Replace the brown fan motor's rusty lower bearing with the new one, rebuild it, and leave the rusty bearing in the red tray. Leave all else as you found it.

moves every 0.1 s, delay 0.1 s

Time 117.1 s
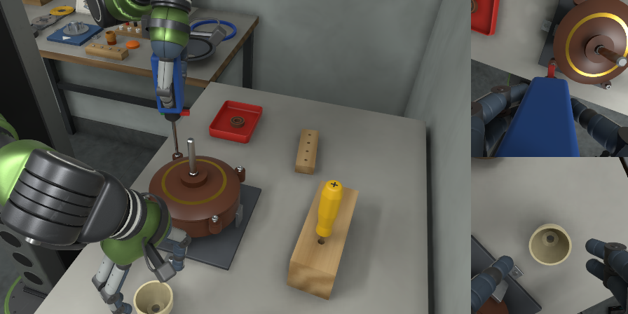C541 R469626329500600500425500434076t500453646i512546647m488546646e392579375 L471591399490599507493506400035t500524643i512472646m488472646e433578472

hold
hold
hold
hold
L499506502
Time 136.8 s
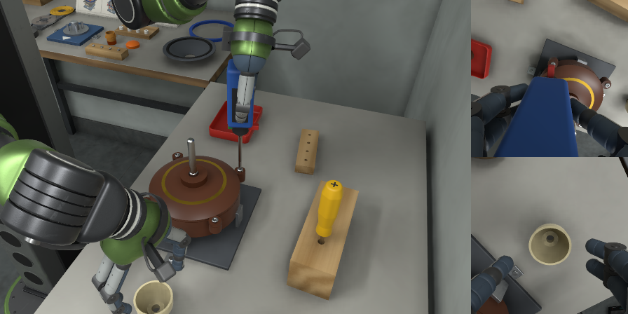C541 R469625329500600500425500434076t500453646i512546647m488546646e392579375 L502591388490599507493507400035t500524642i512472646m488472646e452572455

hold
hold
hold
L499506502
hold
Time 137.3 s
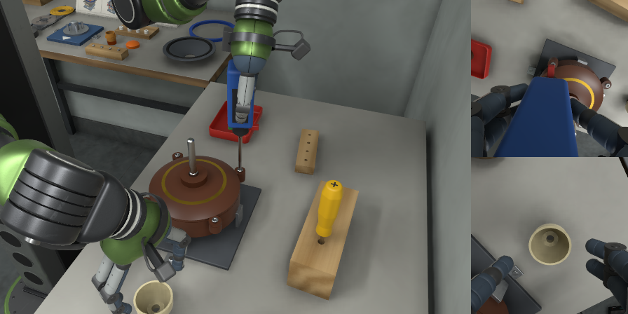C541 R469625329500600500425500434076t500453646i512546647m488546646e392579375 L502591388489599507493507400035t500524642i512472646m488472646e452572455

hold
hold
L499506502500501500500
hold
hold
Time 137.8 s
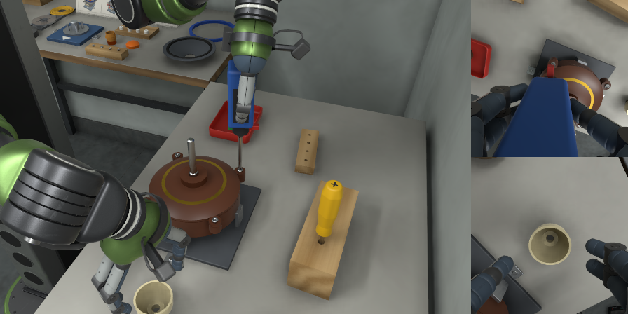C541 R469625329500600500425500434076t500453646i512546647m488546646e392579375 L502591388490599507494507400035t500524642i512471646m488472646e452572455

hold
hold
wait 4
L498498502500500500500
L499490501500498500500
L501479500500499500500
